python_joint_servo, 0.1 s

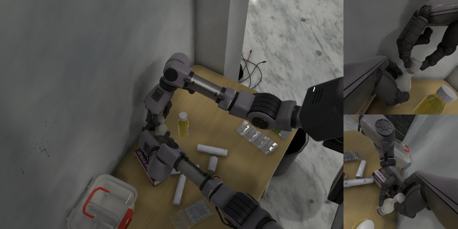R joints 68 -2 36 33 -88 -65, 710 -144 149, 0 0 -100, 34 94 0, 19, tips 15 30 123, 22 65 125, 5 65 125, -12 43 55, -28 40 50. L joints 54 -21 31 37 -39 9, 713 -139 74, -4 -82 -57, -100 5 -1, 38, tips 16 -20 124, 23 -73 125, 5 -73 125, -12 -43 55, -28 -40 51. Torso joints 359. Base. Camera 231 619 1600, 26 -46 -85, -90 -44 -4
right.servo_j([1.193, -0.043, 0.620, 0.579, -1.544, -1.127])
right.gripper.move(0.019)
right.move_thumb(0.015, 0.030, 0.123)
right.move_index(0.022, 0.065, 0.125)
right.move_middle(0.005, 0.065, 0.125)
right.move_ring(-0.012, 0.043, 0.055)
right.move_little(-0.028, 0.040, 0.050)
left.servo_j([0.942, -0.372, 0.536, 0.646, -0.676, 0.153])
left.gripper.move(0.038)
left.move_thumb(0.016, -0.020, 0.124)
left.move_index(0.023, -0.073, 0.125)
left.move_middle(0.005, -0.073, 0.125)
left.move_ring(-0.012, -0.043, 0.055)
left.move_little(-0.028, -0.040, 0.051)
torso.move(0.359)
base.move(0.000, 0.000, 0.000)

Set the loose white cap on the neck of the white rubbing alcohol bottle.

right.servo_j([1.195, -0.044, 0.598, 0.580, -1.526, -1.138])
right.gripper.move(0.004)
right.move_thumb(0.017, 0.049, 0.117)
right.move_index(0.021, 0.055, 0.122)
right.move_middle(0.005, 0.055, 0.120)
right.move_ring(-0.012, 0.043, 0.056)
right.move_little(-0.027, 0.040, 0.051)
left.servo_j([0.936, -0.372, 0.537, 0.641, -0.679, 0.155])
left.gripper.move(0.023)
left.move_thumb(0.018, -0.054, 0.113)
left.move_index(0.022, -0.055, 0.121)
left.move_middle(0.005, -0.056, 0.119)
left.move_little(-0.027, -0.040, 0.051)
